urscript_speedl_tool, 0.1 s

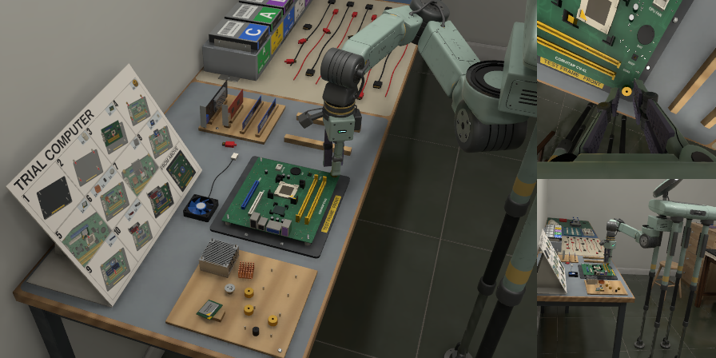R 142 882 1069, 0 100 0, -10 0 99, 22. Base. Camera 936, 0 65 76, 100 1 0

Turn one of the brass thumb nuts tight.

speedl(in_tool([0.000, 0.000, 0.000, 0.01, 0.00, -2.20]), a=5)
rq_move(208)
set_base([0.000, 0.000, 0.00])
